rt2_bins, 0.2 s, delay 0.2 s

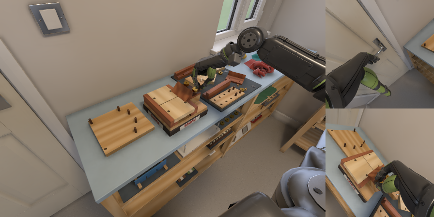R 464 -390 179, 5 3 -100, 84 54 6, 3, tips 15 37 124, 24 54 125, 6 57 125, -10 41 61, -21 40 55. L 480 327 318, 0 0 -100, -100 0 0, 96, tips 15 12 123, 21 -106 124, 4 -106 125, -13 -107 122, -28 -104 102. Base. Camera 95 -38 513, 65 -33 -69, -45 -89 0

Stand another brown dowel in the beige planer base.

0 128 163 121 128 128 143 254 129 129 128 128 128 128 128 128 128 128 128 128 128 128 128 128 128 128 128 128 128 0 128 128 128 128 128 128 128 128 128 128 128 128 128 128 128 128 128 128
